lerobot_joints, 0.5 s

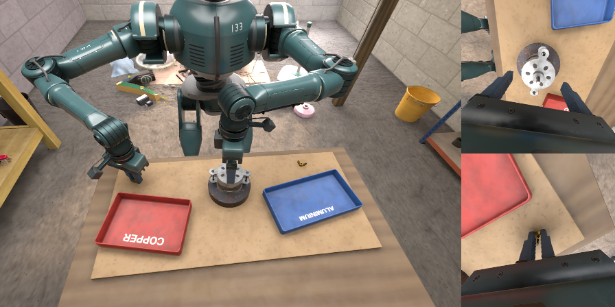R joints 73 62 -84 110 -100 84 -106, 418 -283 29, 0 0 -100, -44 -90 0, 12. L joints 92 15 -86 85 -88 95 -27, 471 13 147, -1 0 -100, 99 -14 0, 97. Torso joints 341. Base. Camera 833 -47 633, -63 10 -77, 11 99 4
{"right_j1.pos": 73.2, "right_j2.pos": 62.1, "right_j3.pos": -84.4, "right_j4.pos": 110.4, "right_j5.pos": -100.3, "right_j6.pos": 84.2, "right_j7.pos": -105.6, "right_grip.pos": 11, "left_j1.pos": 92.3, "left_j2.pos": 14.9, "left_j3.pos": -86.0, "left_j4.pos": 85.4, "left_j5.pos": -87.7, "left_j6.pos": 94.6, "left_j7.pos": -27.5, "left_grip.pos": 88, "t1.pos": 341.4, "forward.pos": 0.0, "left.pos": 0.0, "turn_left.pos": 0.0}

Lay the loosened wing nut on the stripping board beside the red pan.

{"right_j1.pos": 73.1, "right_j2.pos": 62.0, "right_j3.pos": -84.4, "right_j4.pos": 110.5, "right_j5.pos": -100.5, "right_j6.pos": 84.1, "right_j7.pos": -105.5, "right_grip.pos": 22, "left_j1.pos": 92.2, "left_j2.pos": 15.1, "left_j3.pos": -86.1, "left_j4.pos": 85.6, "left_j5.pos": -87.9, "left_j6.pos": 94.4, "left_j7.pos": -27.5, "left_grip.pos": 88, "t1.pos": 341.2, "forward.pos": 0.1, "left.pos": 0.0, "turn_left.pos": 0.0}
